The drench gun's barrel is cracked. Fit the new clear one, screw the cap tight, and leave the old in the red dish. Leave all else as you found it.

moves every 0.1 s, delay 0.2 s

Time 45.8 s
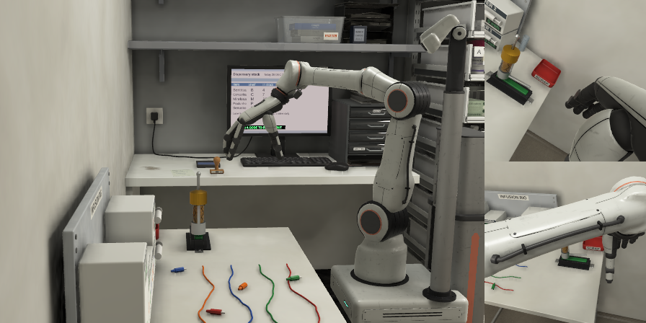C510 R511582746499600501400500492136t521485675i530648677m506649678r482650673l460647646e614531679

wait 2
Ri501500500m501500500r500485502l500497502
Ri503500500m502500500r501441491l502469509
Rm503500500r502417458l509424494
Ri502501500r503433425l510416454
Rr502471437l506449436
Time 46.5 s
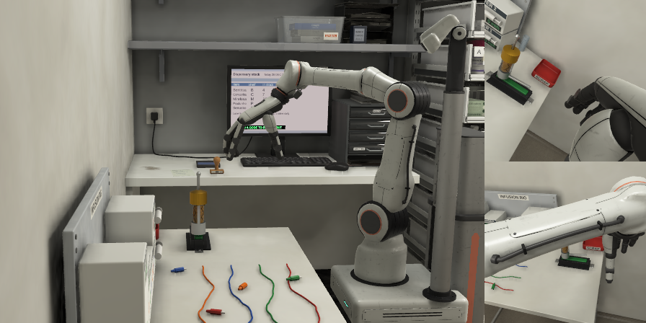C510 R511582746500600501400500492136t521485675i532648677m507649678r483604669l462624654e614531679

Rl501487453
Rr501500493l500501482
Rr501500497l500502494
R500498500l501501496
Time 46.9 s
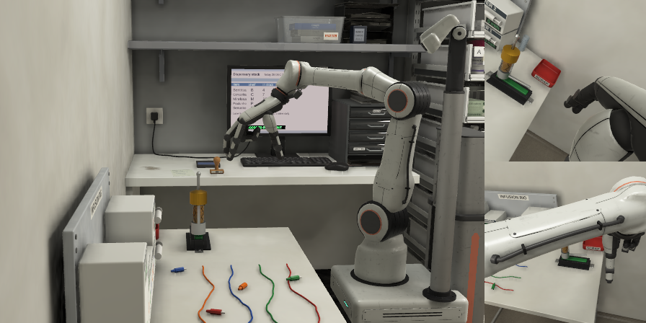C510 R511582746499600501400500492136t521484675i533648677m509649678r485557596l469554590e614531679

R500494500e500494500
R500489500l501500498e500488500
R500484500e500483500
R500479500e500480500
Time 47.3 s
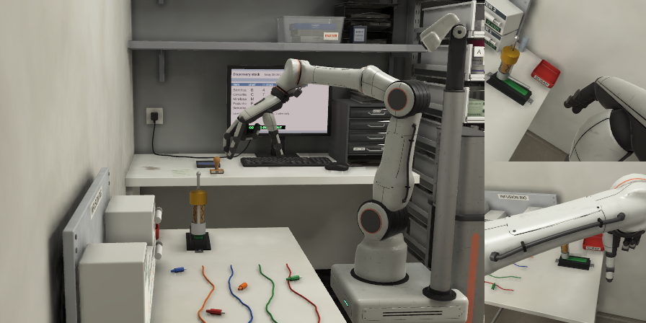C510 R511580746499600501400500492136t521484675i533648677m509649678r486557594l470555586e614531679

R501475500e500479500
R501474500e500479500
R500478500e500480500
R500480500e500480500
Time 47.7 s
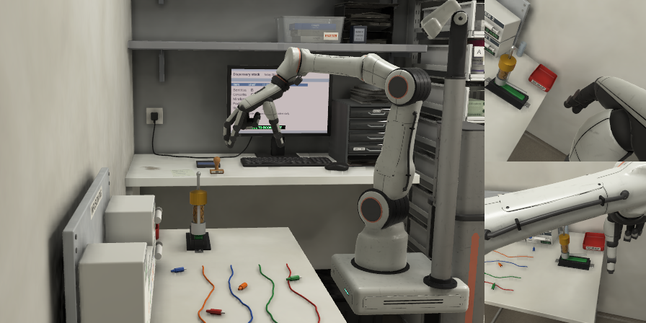C510 R511570746499600501400499492136t521484675i533648677m509649678r486557594l470555585e613522679

R500480500e500480500
R500479500e500480500
R500481500e500480500
R500480500e500480500
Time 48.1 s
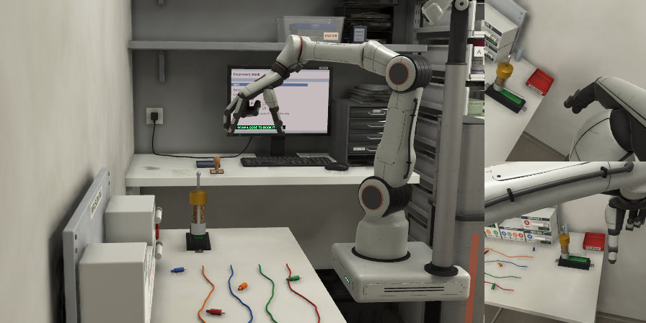C510 R511561746499600501400500492136t521484675i533648677m509649678r486557594l470555585e613513679

R500479500e500480500
R500481500e500481500
R500482499e500481500
R500481499e500481500
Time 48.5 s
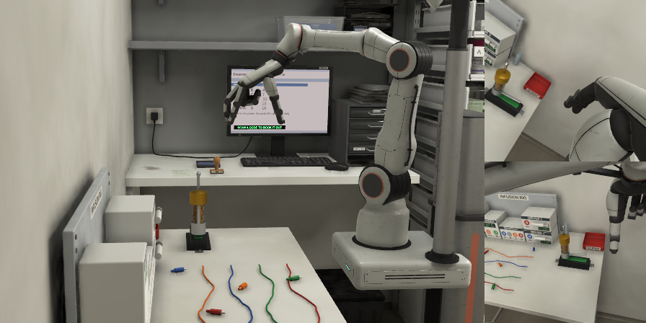C510 R511552746499600501400500492136t521484675i533648677m509649678r486557594l470555585e613504679

R501480500e500480500
R501479500e500480500
R500480500e500480500
R500481500e500480500
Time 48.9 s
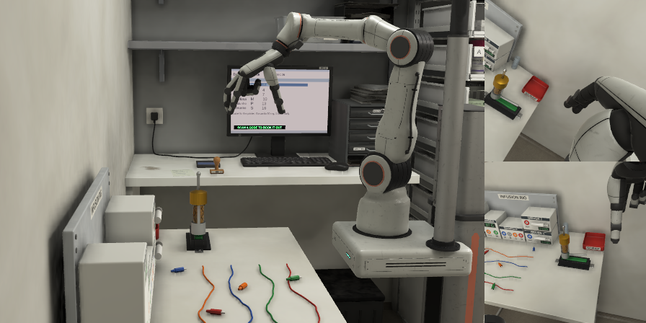C510 R511543746500600501400500492136t521484675i533648677m509649678r486557594l470555585e613496679

R500481500e500480500
R500481500e500480500
R500484500e500480500
R500490500e501484499
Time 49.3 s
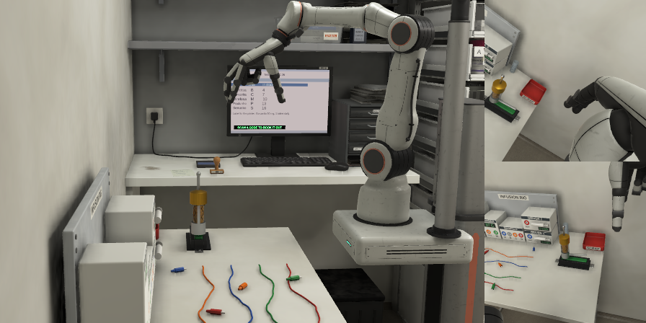C510 R511535746499600501400500492136t521484675i533648677m509649678r486557594l470555585e613487679

R500494500
hold
hold
hold
